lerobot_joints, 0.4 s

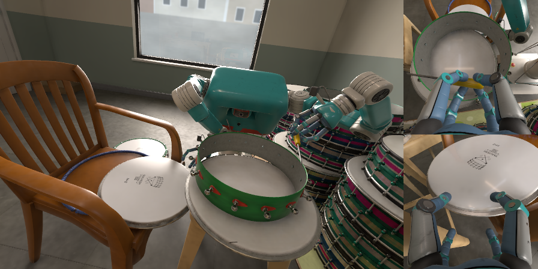R joints 126 28 -127 135 52 -103 -41, 450 -209 436, 68 -44 -58, -72 -28 -63, 92, tips 0 -53 123, 52 0 123, 0 53 123, -53 0 123. L joints 103 61 -35 94 -68 88 -74, 567 128 728, 0 -64 -77, -72 -54 44, 18, tips 0 15 122, 15 0 122, 0 -16 122, -16 0 122. Torso joints 8. Camera 1123 -128 959, -88 -7 -46, -14 98 11
{"right_j1.pos": 125.6, "right_j2.pos": 27.8, "right_j3.pos": -127.2, "right_j4.pos": 135.0, "right_j5.pos": 52.2, "right_j6.pos": -103.5, "right_j7.pos": -41.4, "right_grip.pos": 73, "right_thumb_x.pos": 0.0, "right_thumb_y.pos": -52.7, "right_thumb_z.pos": 123.3, "right_index_x.pos": 52.5, "right_index_y.pos": 0.0, "right_index_z.pos": 123.4, "right_middle_x.pos": 0.0, "right_middle_y.pos": 52.9, "right_middle_z.pos": 123.4, "right_ring_x.pos": -52.8, "right_ring_y.pos": 0.0, "right_ring_z.pos": 123.4, "left_j1.pos": 102.6, "left_j2.pos": 61.0, "left_j3.pos": -35.3, "left_j4.pos": 93.7, "left_j5.pos": -67.9, "left_j6.pos": 88.3, "left_j7.pos": -74.0, "left_grip.pos": 14, "left_thumb_x.pos": 0.0, "left_thumb_y.pos": 14.7, "left_thumb_z.pos": 122.2, "left_index_x.pos": 15.0, "left_index_y.pos": 0.0, "left_index_z.pos": 122.0, "left_middle_x.pos": 0.0, "left_middle_y.pos": -16.3, "left_middle_z.pos": 122.2, "left_ring_x.pos": -16.5, "left_ring_y.pos": 0.0, "left_ring_z.pos": 122.1, "t1.pos": 7.5}

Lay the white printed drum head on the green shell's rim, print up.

{"right_j1.pos": 123.6, "right_j2.pos": 21.8, "right_j3.pos": -132.9, "right_j4.pos": 130.8, "right_j5.pos": 46.7, "right_j6.pos": -103.5, "right_j7.pos": -46.8, "right_grip.pos": 73, "right_thumb_x.pos": 0.0, "right_thumb_y.pos": -52.8, "right_thumb_z.pos": 123.3, "right_index_x.pos": 52.9, "right_index_y.pos": 0.0, "right_index_z.pos": 123.4, "right_middle_x.pos": 0.0, "right_middle_y.pos": 53.2, "right_middle_z.pos": 123.3, "right_ring_x.pos": -53.3, "right_ring_y.pos": 0.0, "right_ring_z.pos": 122.9, "left_j1.pos": 102.6, "left_j2.pos": 61.0, "left_j3.pos": -35.3, "left_j4.pos": 93.7, "left_j5.pos": -67.9, "left_j6.pos": 88.2, "left_j7.pos": -74.0, "left_grip.pos": 2, "left_thumb_x.pos": 0.0, "left_thumb_y.pos": -8.1, "left_thumb_z.pos": 107.3, "left_index_x.pos": -16.0, "left_index_y.pos": 1.0, "left_index_z.pos": 99.0, "left_middle_x.pos": -2.0, "left_middle_y.pos": 15.7, "left_middle_z.pos": 99.2, "left_ring_x.pos": 15.6, "left_ring_y.pos": 0.0, "left_ring_z.pos": 99.1, "t1.pos": 7.6}
